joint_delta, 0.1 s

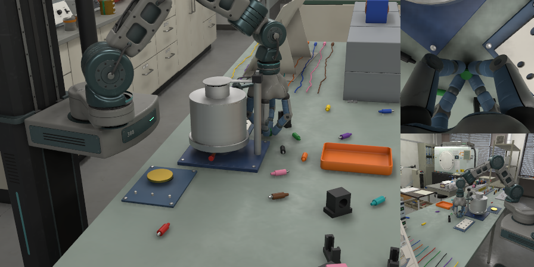R joints 40 -82 33 97 0 50 -56, 495 169 21, 0 -1 -100, -14 99 -1, 14, tips 0 -17 155, 15 0 155, 0 16 156, -18 0 157. Torso joints 579. Base. Camera 904 -1099 567, -40 83 -39, 91 42 -4

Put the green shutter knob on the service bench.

R504498500504499492499496t500499500i501500500m500501501r498500500 B500500500
